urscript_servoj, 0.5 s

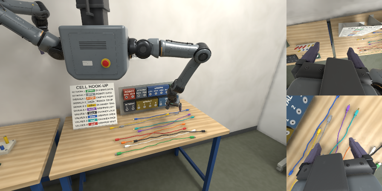R joints 1 91 -69 116 8 -40 111, 287 -510 134, 47 -25 -85, -47 -88 0, 94. L joints 38 137 -12 135 -77 47 123, 243 438 607, 10 -2 -99, 2 -100 2, 94. Torso joints 624. Base. Camera -849 -264 714, 93 2 -38, 2 -100 0
servoj([0.0141, 1.5802, -1.1959, 2.0262, 0.1417, -0.6965, 1.9343]) # right
rq_move(0) # right
servoj([0.6613, 2.3888, -0.2010, 2.3530, -1.3397, 0.8215, 2.1501]) # left
rq_move(0) # left
set_torso([0.624])
set_base([0.000, 0.000, 0.0000])

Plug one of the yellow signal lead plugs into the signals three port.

servoj([0.0950, 1.4986, -1.1118, 2.0110, -0.0978, -0.8115, 2.1149]) # right
rq_move(16) # right
servoj([0.6607, 2.3895, -0.2008, 2.3521, -1.3400, 0.8217, 2.1491]) # left
